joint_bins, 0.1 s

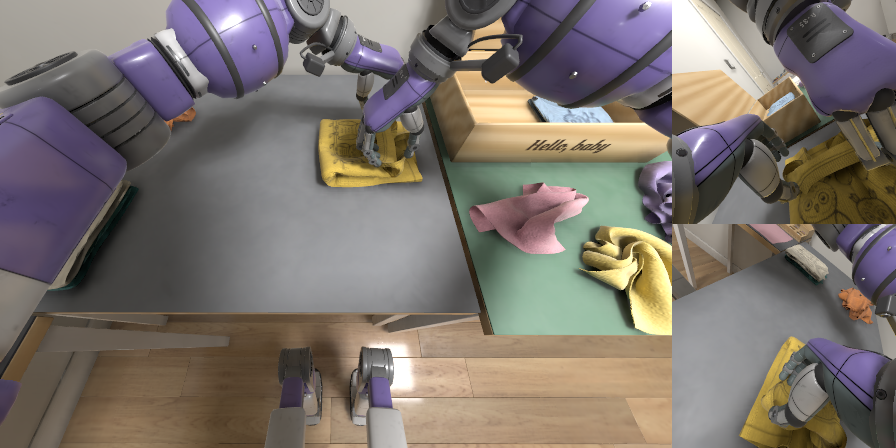R joints 115 42 -74 104 96 -82 -30, 487 -101 63, 0 -27 -96, -1 96 -27, 40, tips 15 19 124, 21 74 125, 4 75 126, -13 75 121. L joints 114 15 -76 65 110 -53 -46, 613 -101 64, 3 -26 -96, -11 96 -26, 40, tips 15 -19 124, 21 -74 126, 4 -74 126, -13 -75 122. Torso joints 279. Base. Head 0 62. Camera 188 0 361, 47 0 -88, 0 -100 0

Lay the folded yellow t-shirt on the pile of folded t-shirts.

129 124 126 127 126 126 131 107 128 128 128 128 128 128 128 128 128 128 128 128 124 131 132 130 131 128 123 106 128 128 128 128 128 128 128 128 128 128 128 128 128 128 128 128 128 128
